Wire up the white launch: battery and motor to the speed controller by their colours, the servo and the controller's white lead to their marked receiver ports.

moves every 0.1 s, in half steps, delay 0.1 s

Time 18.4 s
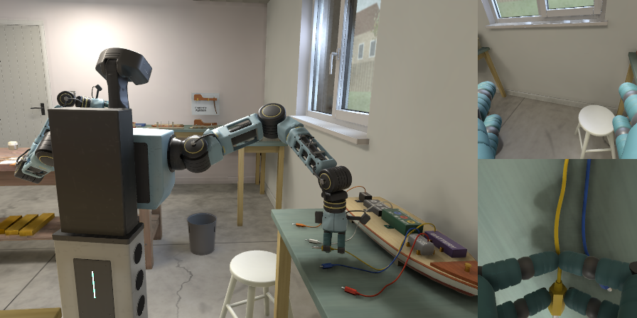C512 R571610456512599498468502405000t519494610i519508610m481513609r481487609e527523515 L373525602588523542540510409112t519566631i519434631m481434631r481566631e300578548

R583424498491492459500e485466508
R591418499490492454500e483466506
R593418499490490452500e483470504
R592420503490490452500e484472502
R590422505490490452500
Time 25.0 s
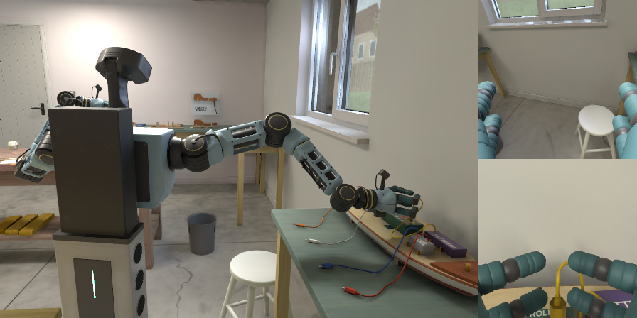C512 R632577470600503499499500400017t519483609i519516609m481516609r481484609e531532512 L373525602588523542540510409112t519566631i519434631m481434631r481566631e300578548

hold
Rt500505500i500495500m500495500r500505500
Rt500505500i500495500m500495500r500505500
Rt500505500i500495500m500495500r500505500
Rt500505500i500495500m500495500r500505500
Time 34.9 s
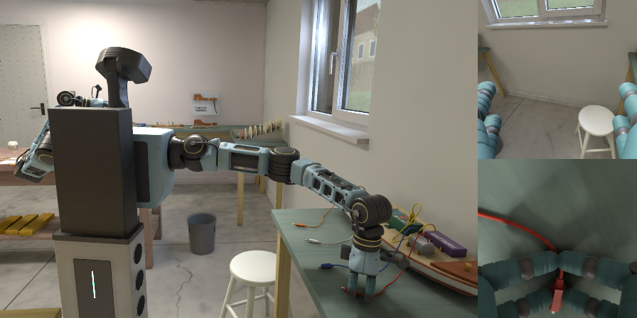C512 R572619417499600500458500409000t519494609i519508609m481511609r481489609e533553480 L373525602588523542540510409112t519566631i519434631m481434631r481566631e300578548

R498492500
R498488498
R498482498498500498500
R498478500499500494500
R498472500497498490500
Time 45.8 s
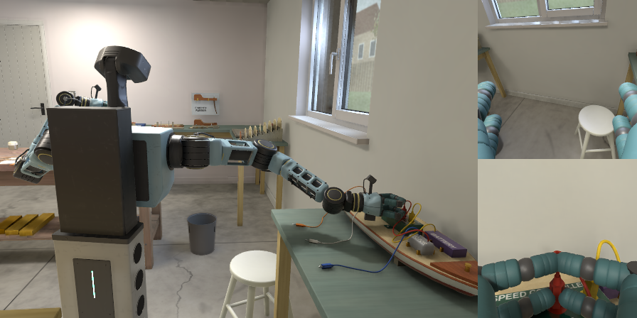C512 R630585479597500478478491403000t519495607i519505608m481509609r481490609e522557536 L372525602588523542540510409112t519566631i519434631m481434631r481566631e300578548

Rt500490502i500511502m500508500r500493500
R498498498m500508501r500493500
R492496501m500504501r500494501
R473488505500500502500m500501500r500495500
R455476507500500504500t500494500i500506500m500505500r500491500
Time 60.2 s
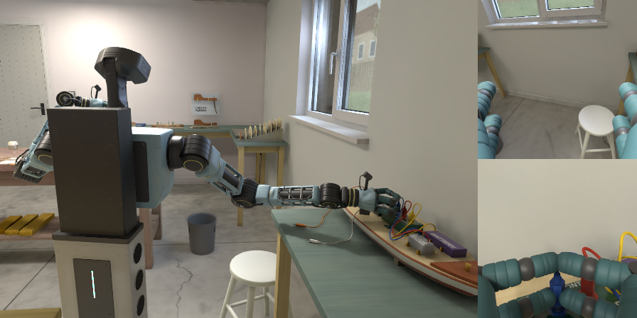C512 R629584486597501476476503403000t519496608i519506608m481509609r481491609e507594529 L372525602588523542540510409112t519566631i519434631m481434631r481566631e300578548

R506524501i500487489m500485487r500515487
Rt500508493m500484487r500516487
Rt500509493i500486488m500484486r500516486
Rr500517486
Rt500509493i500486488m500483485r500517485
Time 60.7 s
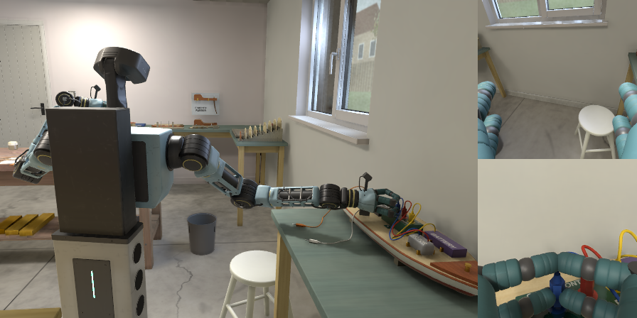C512 R629585486597501476476504403000t519496608i519506608m481509609r481491609e507594529 L372525602588523542541510409112t519566631i519434631m481434631r481566631e300578548

Rt500509492i500485487m500482484r500518484
Rt500510491i500485486
R504512500i500484486m500482483r500519483
R502502500500500500500i500484485m500481482r500519482
R498494498
R498492498
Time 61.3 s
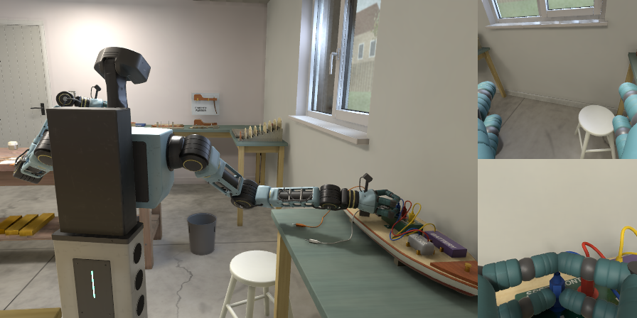C512 R629586486597502476476504403000t519496607i519505608m481509609r481491609e507594530 L372525602588523542540510409112t519566631i519434631m481434631r481566631e300578548

R496492498
hold
hold
hold
R498502498
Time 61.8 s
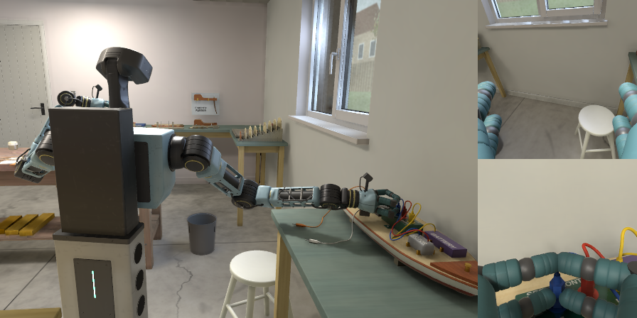C512 R629585486597502477477504403000t519496607i519505608m481509609r481491609e506594530 L373525602588523542540510409112t519566631i519434631m481434631r481566631e300578548

R500510498
R500512498
hold
R500506498t500505495i500490491m500487488r500514488
R500502500t500496499i500501497m500498495r500503495
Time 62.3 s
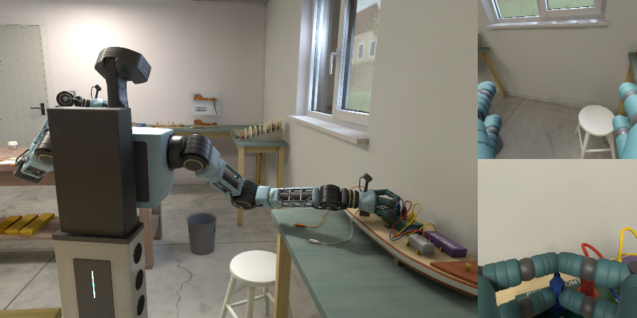C512 R629585486597501476476504403000t519496607i519505608m481509609r481491609e507594529 L372525602588523542540510409112t519566631i519434631m481434631r481566631e300578548

R498500500t500489501i500509501m500506499r500495499
Rt500490502i500510502m500507500r500493500
Rm500508501r500493501
R494498501m500504501r500494501
R475488507r500495500
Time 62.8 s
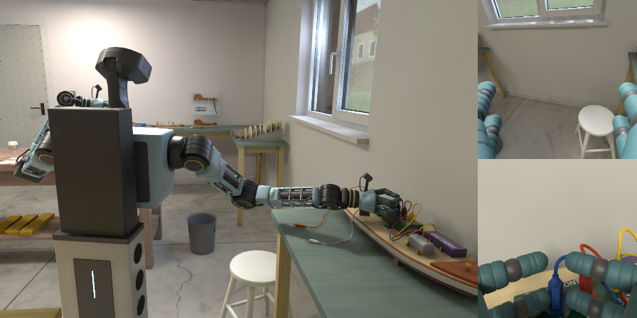C512 R629585486597502476476504403014t519485609i519515609m481516609r481485609e506594530 L373525602588523542540510409112t519566631i519434631m481434631r481566631e300578548

R454478512501500504500t500494500i500506500m500505500r500490500
R441464517506500515500i500506500
R438456516511500528500m500504500r500497500
R440460515515500538500r500501500
R442472513519500543500
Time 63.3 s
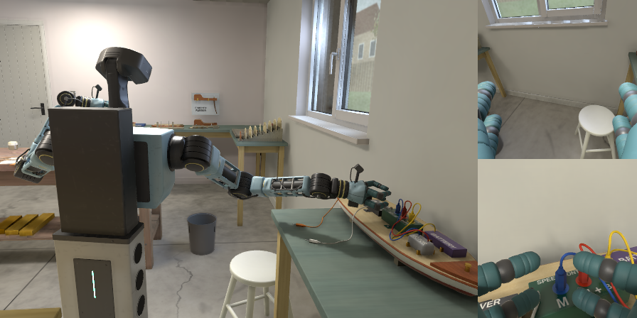C512 R619579489596514477476505403026t519479609i519521609m481521609r481477609e503584543 L373525602588523542541510409112t519566631i519434631m481434631r481566631e300578548

R442488515518500547500
R438502516518500547500
R431512518518500547500e489414537
R427520521520500547500
R422530525520500547500
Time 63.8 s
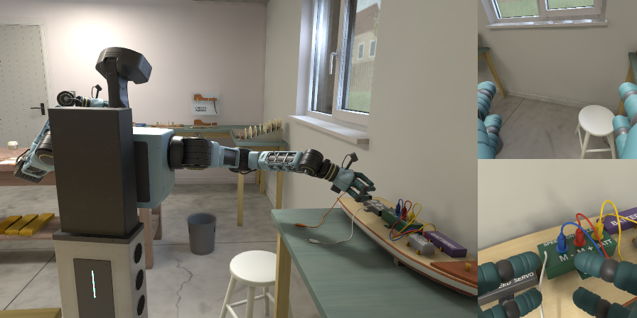C512 R605580493587547481474510404026t519479609i519521609m481521609r481479609e501564554 L373525602588523542540510409112t519566631i519434631m481434631r481566631e300578548

R418538526518498547500
R414546528518498547500
R410552529518498549500
R405558533518500549500
R401562534518500549500
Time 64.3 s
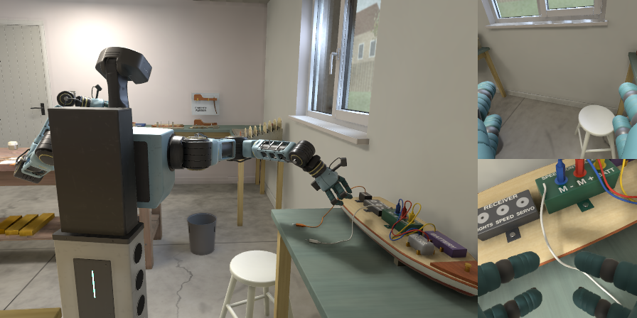C512 R587590500567573490472513405026t519479609i519521609m481521609r481479609e496554558 L373525602588523542540510409112t519566631i519434631m481434631r481566631e300578548

R399566534518500547500
R401568534519500545500
R409564531517498542500
R420556526514498536500
R437544520510498530500
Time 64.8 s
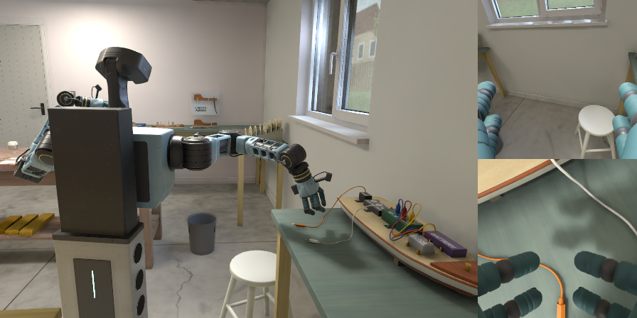C512 R567604507543590500468515406026t519479609i519521609m481521609r481479609e491550561 L373525602588523542540510409112t519566631i519434631m481434631r481566631e300578548

R454532514507500521500
R473518509
R488508502503500506500
hold
hold
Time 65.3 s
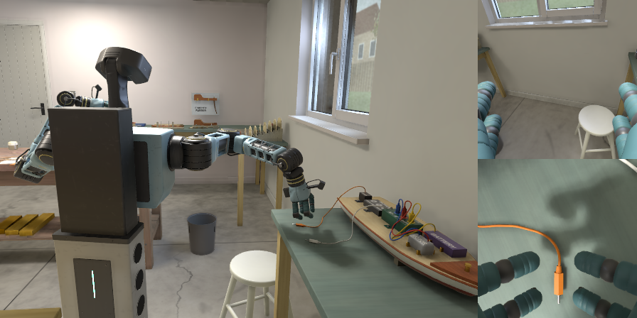C512 R561608509534594503467515407026t519479609i519521609m481521609r481479609e489549561 L373525602588523542540510409112t519566631i519434631m481434631r481566631e300578548

hold
R500508500499496512500
R502518502497492522500
R503528504496488534500
R503532504493486537500
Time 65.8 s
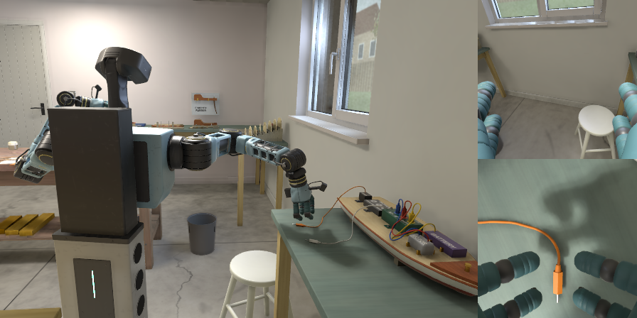C512 R561610510524597503469511406026t519479609i519521609m481521609r481479609e493549560 L373525602588523542540510409112t519566631i519434631m481434631r481566631e300578548

R503534504493484539500
R501536504496486536500
R502538502497490528500
R500538500498494518500
R500526500
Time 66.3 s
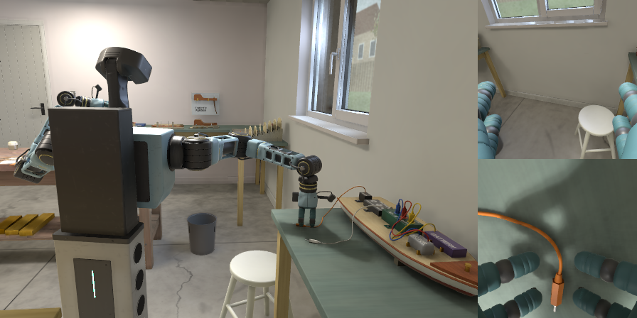C512 R561618511501600500476500403026t519479609i519521609m481521609r481479609e501553556 L373525602588523542540510409112t519566631i519434631m481434631r481566631e300578548

hold
hold
Rt500505500i500495500m500495500r500505500
hold
Rm500495500r500505500
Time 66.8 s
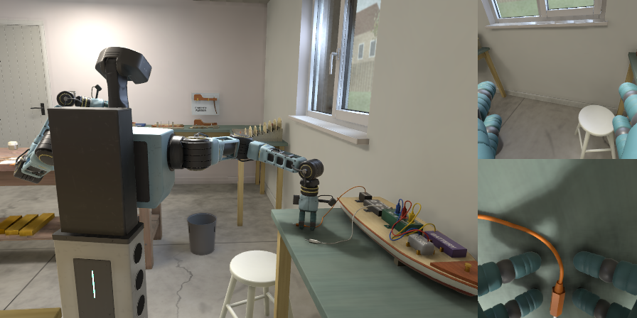C512 R561620511500600500476500403019t519483609i519518609m481518609r481482609e501553556 L373525602588523542540510409112t519566631i519434631m481434631r481566631e300578548

Rt500505500i500495500m500495500r500505500
Ri500495500m500495500r500505500
Rt500504500m500495500r500505500
Rt500504500i500496500m500495500r500505500
Rt500504500i500496500m500500501r500500501
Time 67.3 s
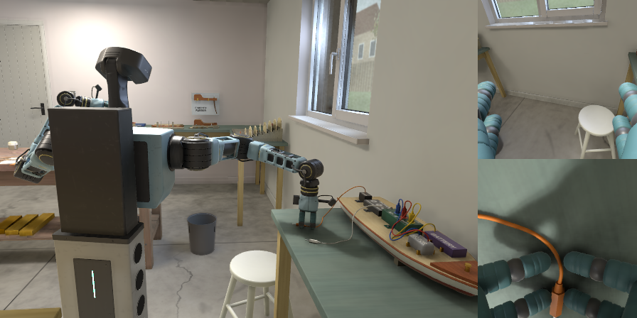C512 R561620511500600500476500403007t519488609i519512609m481512609r481488609e501553556 L373525602588523542540510409112t519566631i519434631m481434631r481566631e300578548

Rt500504500i500496500m500501500r500499500
Rt500504501i500496501
Rt500504501i500496501
Rt500505500i500495500
Rt500505500i500495500
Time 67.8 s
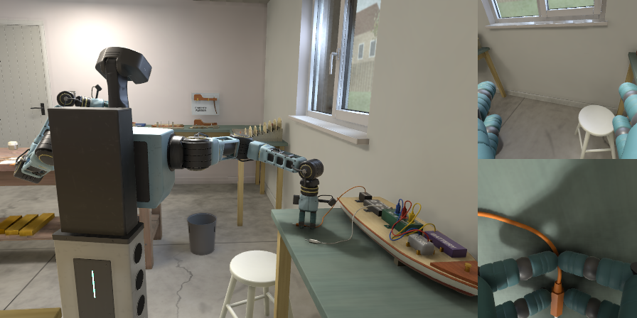C512 R561620511500600500476500403000t519494610i519508610m481513609r481487609e501553556 L373525602588523542540510409112t519566631i519434631m481434631r481566631e300578548

Rt500506499i500494499
Rt500502498i500497498m500498499r500502499
Rt500504496i500494495m500495497r500505497
hold
Rm500496498r500504498
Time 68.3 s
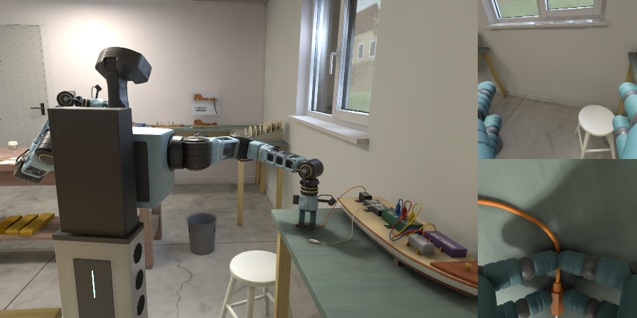C512 R561620511500600500476500403000t519495610i519507610m481511608r481489608e501553556 L373525602588523542540510409112t519566631i519434631m481434631r481566631e300578548

R500498498
R500494498
R500490498
R498484498500500498500
R498478498499500496500
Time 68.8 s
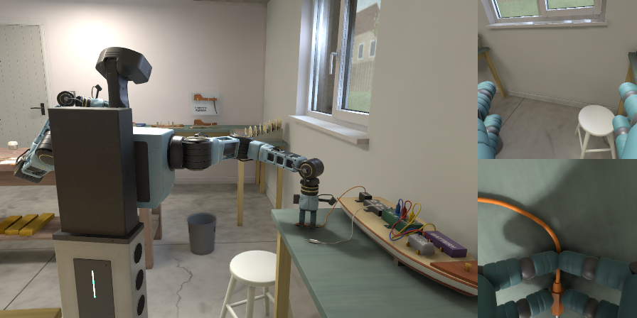C512 R561618511500600500476500403000t519495610i519507610m481511608r481489608e501553556 L373525602588523542540510409112t519566631i519434631m481434631r481566631e300578548

R498470498497500490500
R500466498496500487500
R500474498497500490500
R500486498499500494500
hold
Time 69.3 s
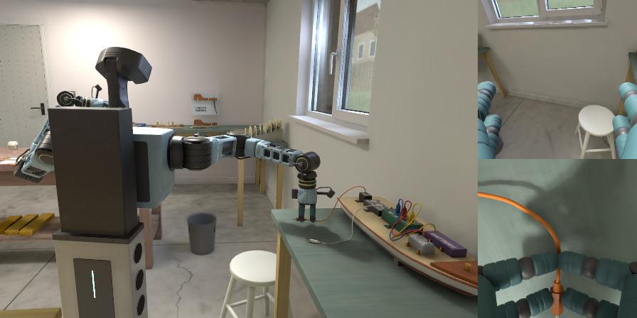C512 R561613511507600498476500403000t519495610i519507610m481511608r481489608e498551557 L373525602588523542540510409112t519566631i519434631m481434631r481566631e300578548

hold
hold
R521480495497500490500t500507495i500490493m500492495r500508495
R545462492495500479500t500510491i500484487m500486489r500514490
R574440489492500467500t500513488i500481482m500483485r500516486
R590428487489500458500m500485487r500515488
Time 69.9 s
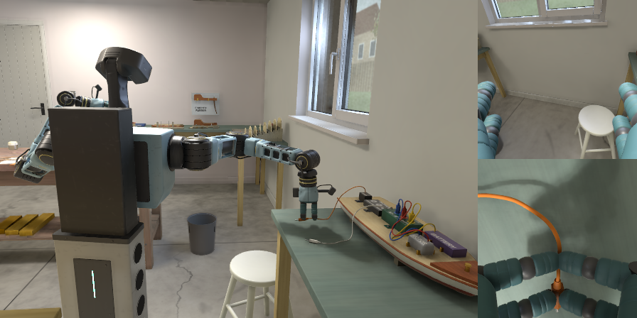C512 R566610510513599496476500403000t519496609i519506609m481509607r481491607e498551557 L373525602588523542540510409112t519566631i519434631m481434631r481566631e300578548

R599422484488500454500i500481482m500484486r500515487
R599420484488500452500
R599422484488500452500
R596426486488500450500
R592432487488500450500
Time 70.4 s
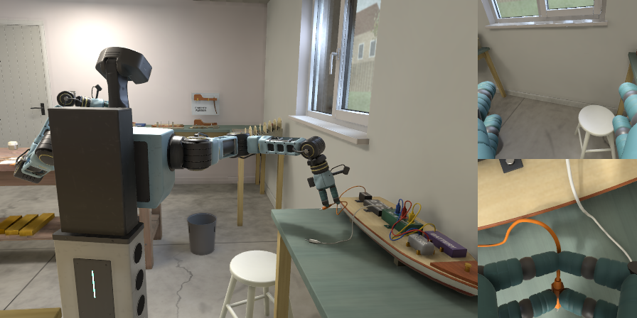C512 R587594507543589489476499403000t519496609i519506609m481509608r481492607e501552556 L373525602588523542540510409112t519566631i519434631m481434631r481566631e300578548

R588436487488500450500
R584442486486500450500
R582446488486500450500
R578454489488500450500
R574460491488500450500
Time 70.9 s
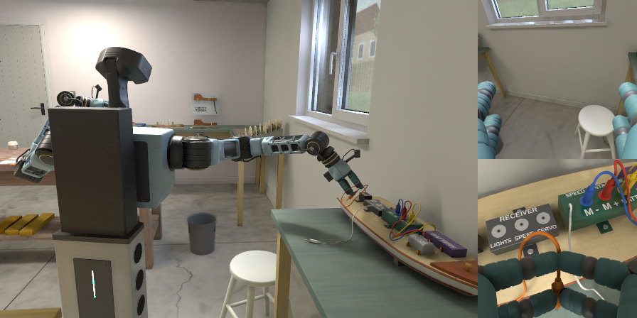C512 R606581505571568481476499403000t519496609i519506609m481509608r481492607e503556554 L373525602588523542540510409112t519566631i519434631m481434631r481566631e300578548

R567470492488502450500
R563478494486502450500
R557486495486500450500
R551496498488500452500
R545508497488500452500
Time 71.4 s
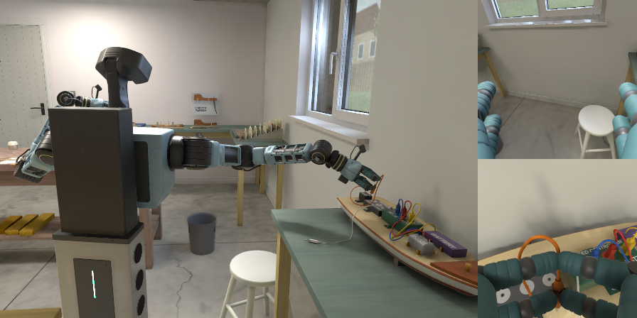C512 R620575504589539476475498403000t519496609i519506609m481509608r481492607e504567551 L373525602588523542540510409112t519566631i519434631m481434631r481566631e300578548

R538518499488500452500
R530526500489500458500
R522530499490500465500m500484484
R514528500494500471500
R508522499495500479500
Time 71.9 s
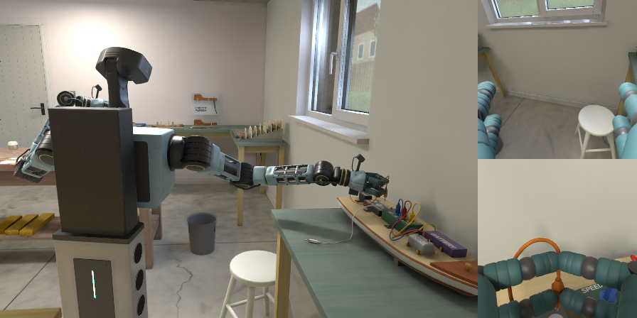C512 R628579504596509474474499403000t519496609i519506609m481509608r481492607e503584542 L373525602588523542540510409112t519566631i519434631m481434631r481566631e300578548

R504512499498500488500
R500504498499500494500
R500500498
hold
hold
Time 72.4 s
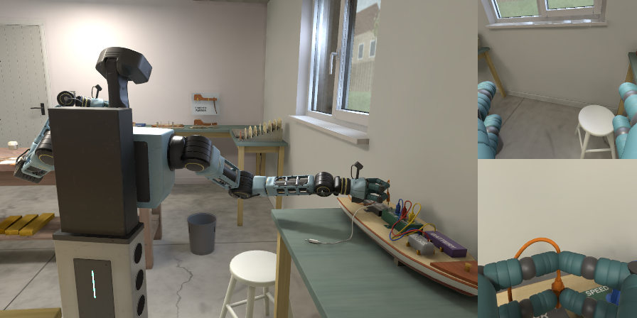C512 R629581504597501474474499403000t519496609i519506609m481509608r481492607e503588540 L373525602588523542540510409112t519566631i519434631m481434631r481566631e300578548

hold
R496500500499500506500
R494504499501500510500
R494506499500500514500
R494506499502500516500
R494506499500500514500
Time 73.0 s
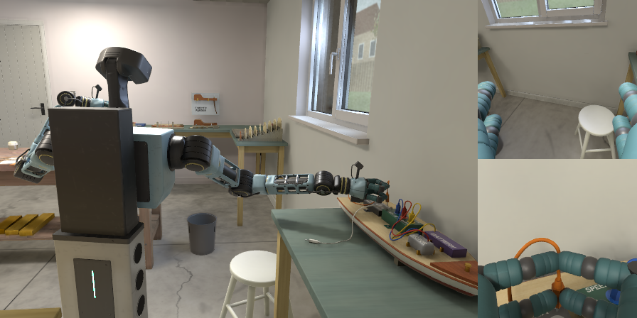C512 R628582505596506474474498403000t519496609i519506609m481509608r481492607e503585542 L373525602588523542540510409112t519566631i519434631m481434631r481566631e300578548

R494504499501500512500
hold
hold
hold
hold
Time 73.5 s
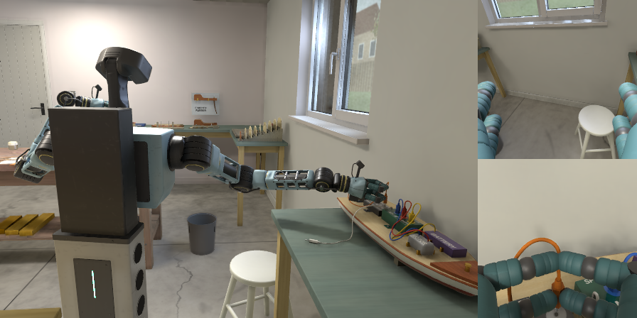C512 R628583505596513474474496403000t519496609i519506609m481509608r481492607e503583544 L373525602588523542540510409112t519566631i519434631m481434631r481566631e300578548

R500504498502500502500
R500512498
R502518498
R502520498500500502500
R500520496
R500524496
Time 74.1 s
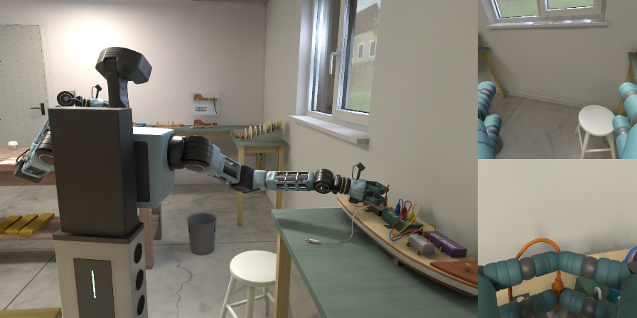C512 R628585505596514474474496403000t519496609i519506609m481509608r481492606e503583543 L373525602588523542540510409112t519566631i519434631m481434631r481566631e300578548

R502528498
R504526497r500514488
Rm500483483r500512491
R504518499m500484484r500509495
Rm500486487
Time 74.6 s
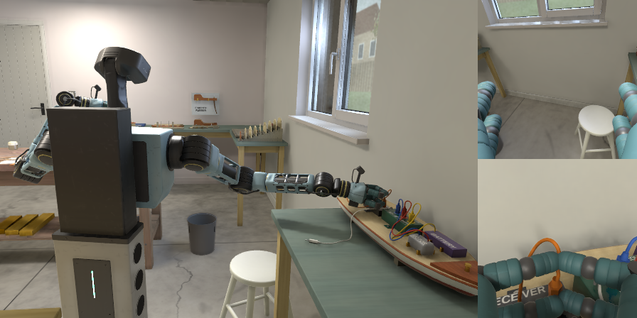C512 R628588504595514474474496403000t519496609i519506609m481507607r481497601e503584542 L372525602588523542540510409112t519566631i519434631m481434631r481566631e300578548

Rr500508497
hold
hold
Rm500485486
hold
Rr500508496
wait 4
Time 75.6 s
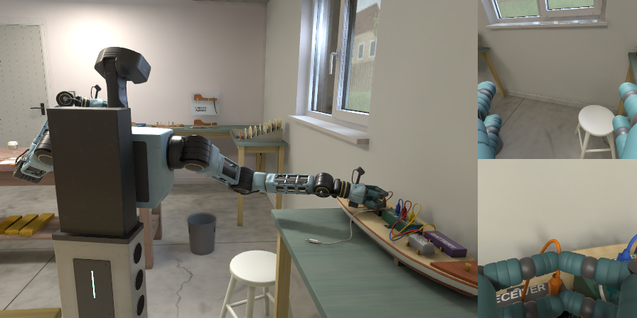C512 R628589504595515474474496403000t519496609i519506609m481508608r481498601e503584542 L372525602588523542540510409112t519566631i519434631m481434631r481566631e300578548

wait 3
R502502498m500486486r500507496
R500496498t500506493i500488488m500491491r500502500
Rt500495498i500501496m500502498r500492505
Rt500488500i500510500m500509501r500486507
R500498498t500487501i500513501m500511502r500486507
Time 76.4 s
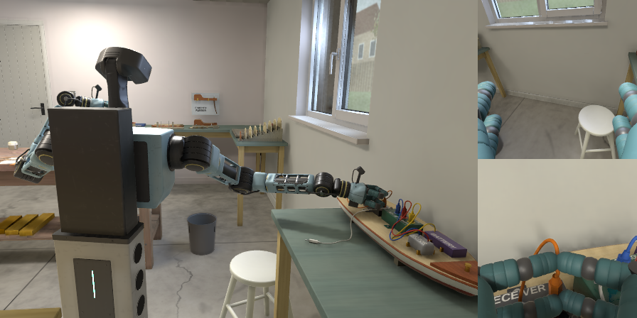C512 R628588504595515474475496403001t519491608i519508607m481510607r481493604e503584543 L373525602588523542540510409112t519566631i519434631m481434631r481566631e300578548

R500496496i500511502m500511503r500487506
R498490498500500498500t500496501i500505501m500508502r500493503
R498484498501500494500r500498501
R498478500501500490500t500501500m500501500
R500474498502502486500m500498500
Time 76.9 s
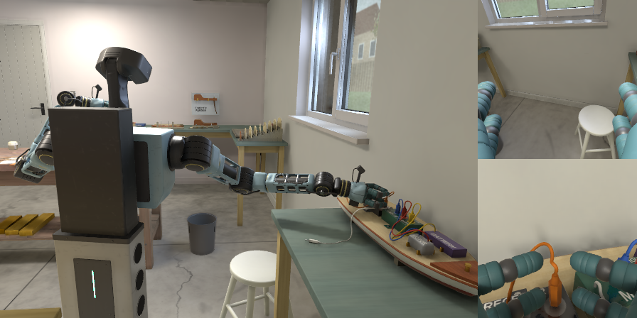C512 R628586504596512474474497403020t519482609i519518609m481521610r481482609e503585542 L373525602588523542540510409112t519566631i519434631m481434631r481566631e300578548

R502474498502502484500
R502478498502500484500m500497500
R500484500501500488500
R500492500
hold
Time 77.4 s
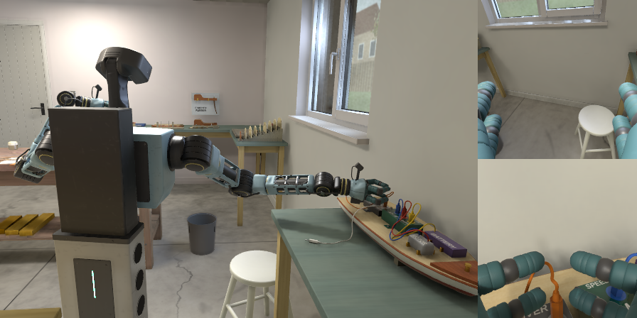C512 R629582504596504474474500404019t519483609i519518609m481517610r481482609e503587541 L373525602588523542540510409112t519566631i519434631m481434631r481566631e300578548

hold
hold
R500498498500500498500t500501499i500498499m500498499r500502499
R502498496t500503498i500495497m500495497r500505497
R502500496498498498500t500505500i500495500m500495500r500505500
Ri500496501m500495501r500504501
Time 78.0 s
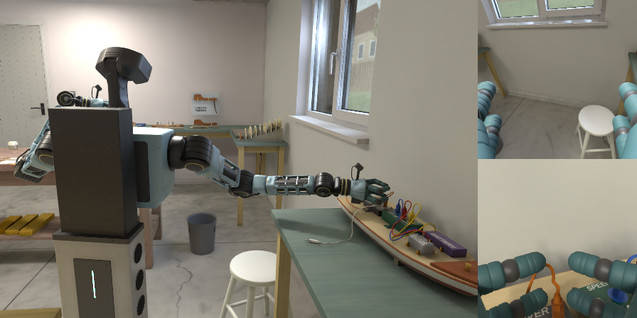C512 R629582504596503474474500403013t519485608i519514608m481514608r481486608e503587540 L373525602588523542540510409112t519566631i519434631m481434631r481566631e300578548

Rt500504501i500496501m500496501r500504501
Rt500505500i500496500m500495500r500504500
Rt500505500i500495500m500495500r500505500
Rt500505500i500495500m500495500r500505500
Rt500505500i500495500m500497500r500500501
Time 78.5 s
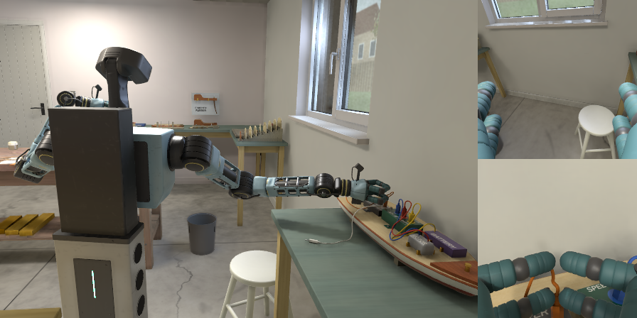C512 R629582504597502474474500403000t519492609i519508609m481508610r481491609e503588539 L373525602588523542540510409112t519566631i519434631m481434631r481566631e300578548

Rt500505500i500495500m500500499
R498504498t500505500i500495500m500501499r500499499
R496512498t500506499i500494499
R496518498t500505499
R498522498t500503497i500496496m500497498r500503498
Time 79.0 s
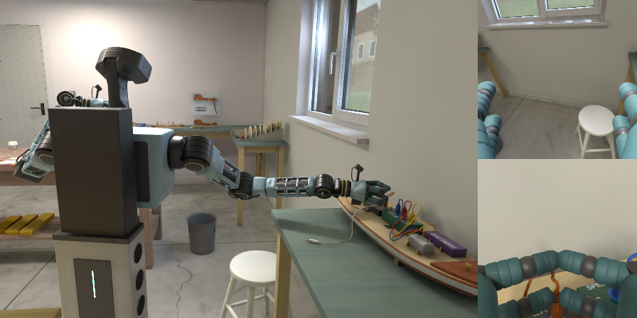C512 R629584504597502474474500403000t519496611i519507612m481509609r481489609e503589539 L373525602588523542540510409112t519566631i519434631m481434631r481566631e300578548

R502524498t500503496i500494494m500495497r500506497
R504524499t500502496i500496495m500496498r500504498
R504518499t500503496i500494495m500496498r500505497
Rt500504497i500493496m500495498r500505497
Rt500505497i500493495m500494497r500506497
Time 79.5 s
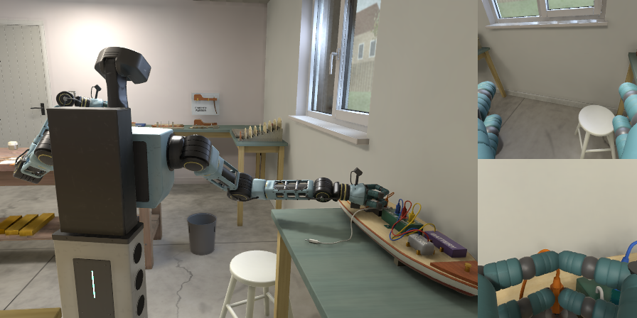C512 R628586504597502474474500403000t519495609i519507610m481508609r481490609e502590538 L372525602588523542540510409112t519566631i519434631m481434631r481566631e300578548

Rt500505497i500492495
Ri500492494m500493496r500507496
Rt500506496i500491494m500493495r500508495
R504510499m500492495
R502508498t500506495i500490492m500492494r500509494
R500508500t500507495m500491494
R498508500i500489491m500490493r500510493
Rt500507495
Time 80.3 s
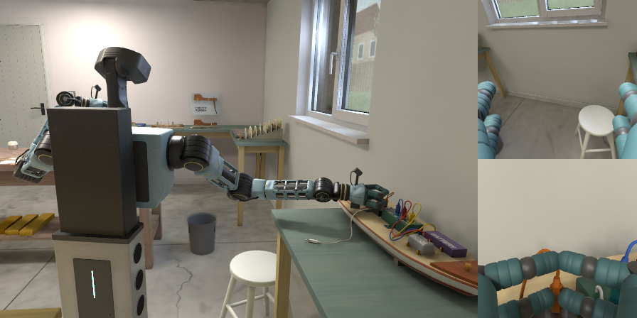C512 R628586504597502474474500403000t519496609i519506610m481508609r481490609e502590538 L372525602588523542540510409112t519566631i519434631m481434631r481566631e300578548

Rt500507494i500488491m500489492r500511492
R500508500t500508494i500487491r500512492
Rt500508493i500487489m500488491r500512491
Ri500486489m500488490r500513490
Rt500509493m500487490
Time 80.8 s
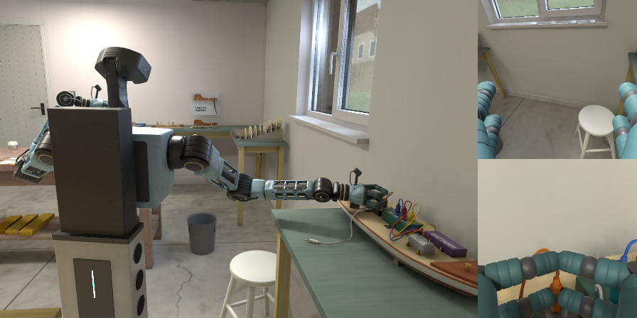C512 R628586504597502474474500403000t519496609i519506610m481508609r481490609e502590538 L372525602588523542540510409112t519566631i519434631m481434631r481566631e300578548

Rt500509493i500486488m500487489r500514489
Rt500509492i500485487m500486488
Rt500510492r500515488
R502510500i500484486m500485487
R502514500t500510492r500516487
R502516498t500511491i500483485m500484486r500516486
R504520499i500483484
R504520499t500511490i500482484m500484485r500517485
R504522499i500482483
